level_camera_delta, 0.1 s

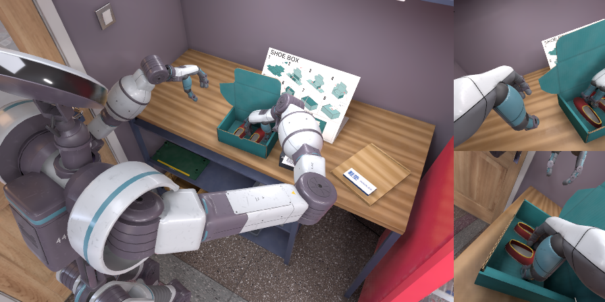R 77 1063 969, -4 100 3, -83 -5 56, 56, tips 21 21 153, 30 95 155, 6 99 154. L -169 896 1089, 31 95 2, -48 17 -86, 60, tips 21 -18 153, 30 -98 154, 6 -98 155. Base. Camera 1953, -4 77 64, 100 6 0

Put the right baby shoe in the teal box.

R500472500500500500499t500500500i500500500m500499500 L500500500500500500501t500500500i500500500m500501500 B500500500
